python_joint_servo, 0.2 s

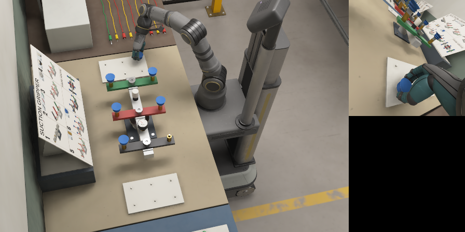R joints 23 20 -37 100 47 83 -123, 351 -238 857, 0 0 -100, 65 76 0, 22, tips 13 22 104, 20 56 105, 5 56 105. Torso joints 390. Base. Camera 602 1211 2491, -17 -54 -82, -97 23 5
arm.servo_j([0.403, 0.350, -0.651, 1.741, 0.820, 1.447, -2.154])
arm.gripper.move(0.022)
arm.move_thumb(0.013, 0.022, 0.104)
arm.move_index(0.020, 0.056, 0.105)
arm.move_middle(0.005, 0.056, 0.105)
torso.move(0.390)
base.move(0.000, 0.000, 0.000)

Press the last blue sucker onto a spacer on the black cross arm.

arm.servo_j([0.408, 0.334, -0.644, 1.647, 0.778, 1.559, -2.137])
arm.gripper.move(0.006)
arm.move_thumb(0.014, 0.039, 0.099)
arm.move_index(0.019, 0.045, 0.103)
arm.move_middle(0.005, 0.045, 0.101)
